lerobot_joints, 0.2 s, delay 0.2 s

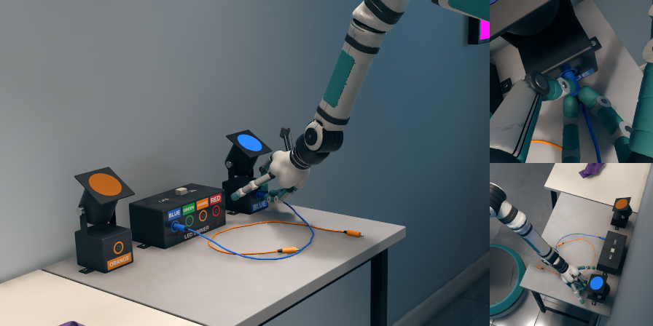R joints 15 61 94 18 -26 155, 748 -224 911, 69 -33 -64, -68 2 -74, 10, tips 0 -8 144, 102 -34 138, 9 13 147, -10 13 147, -102 -33 138. Torso joints 817. Base. Camera 81 1408 1399, 40 -89 -23, -92 -40 -3
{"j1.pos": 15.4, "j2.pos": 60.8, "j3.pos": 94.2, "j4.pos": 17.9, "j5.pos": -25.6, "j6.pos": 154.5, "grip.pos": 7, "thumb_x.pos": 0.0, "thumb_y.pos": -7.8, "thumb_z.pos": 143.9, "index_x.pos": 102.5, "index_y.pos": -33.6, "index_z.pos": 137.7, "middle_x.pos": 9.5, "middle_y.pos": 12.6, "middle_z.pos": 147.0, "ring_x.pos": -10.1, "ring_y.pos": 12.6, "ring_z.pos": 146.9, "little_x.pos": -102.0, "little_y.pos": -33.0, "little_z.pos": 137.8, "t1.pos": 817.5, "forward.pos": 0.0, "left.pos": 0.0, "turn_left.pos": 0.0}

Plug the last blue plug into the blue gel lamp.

{"j1.pos": 15.5, "j2.pos": 61.2, "j3.pos": 93.6, "j4.pos": 17.2, "j5.pos": -26.5, "j6.pos": 155.1, "grip.pos": 10, "thumb_x.pos": 0.0, "thumb_y.pos": -17.4, "thumb_z.pos": 146.0, "index_x.pos": 110.8, "index_y.pos": -36.2, "index_z.pos": 130.5, "middle_x.pos": 10.5, "middle_y.pos": 14.3, "middle_z.pos": 146.0, "ring_x.pos": -10.2, "ring_y.pos": 14.4, "ring_z.pos": 146.0, "little_x.pos": -111.2, "little_y.pos": -36.0, "little_z.pos": 130.7, "t1.pos": 817.4, "forward.pos": -0.1, "left.pos": 0.0, "turn_left.pos": 0.0}
